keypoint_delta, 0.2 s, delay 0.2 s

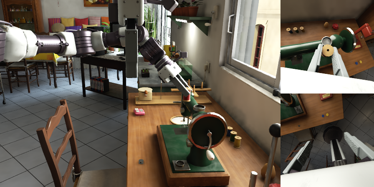R -19 111 532, 0 100 0, 4 0 -100, 104. L 187 295 888, 65 71 -28, -39 0 -92, 27. Camera 594, 0 31 95, 100 0 0

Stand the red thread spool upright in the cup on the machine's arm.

R502501499500499500500500500 L545515480505499512496498491
